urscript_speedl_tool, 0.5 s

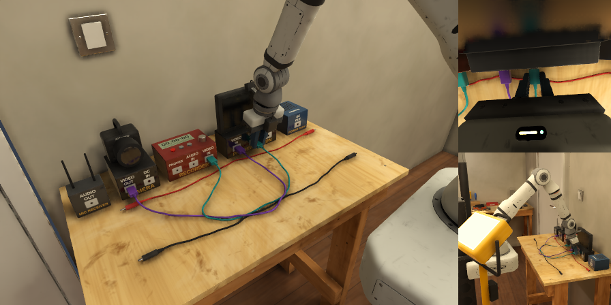R 61 461 780, -14 97 22, 84 0 54, 20. Base. Camera 500, -3 53 84, 100 6 0

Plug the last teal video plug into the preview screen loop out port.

speedl(in_tool([0.029, 0.001, 0.009, 0.00, 0.05, 0.00]), a=5)
rq_move(255)
set_base([-0.001, 0.000, 0.000])
